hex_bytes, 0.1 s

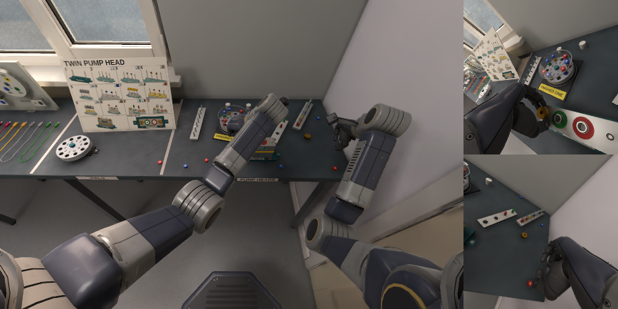R 362 508 440, -1 100 -1, 24 1 97, 5, tips 17 32 107, 18 62 108, 6 43 74, -9 40 66, -21 39 59. L 39 535 494, 0 100 0, 67 -1 -74, 25, tips 15 -26 124, 24 -67 125, 7 -66 125, -10 -40 64, -22 -40 57. Base. Head 0 52. Camera 636, 0 79 61, 100 0 0

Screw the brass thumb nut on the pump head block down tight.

800800800800800800F358008008008008008008008008008008008008008008008047F87F98087FD682C288007EB8007F781B7F780082380180080080080580780F800800800800800
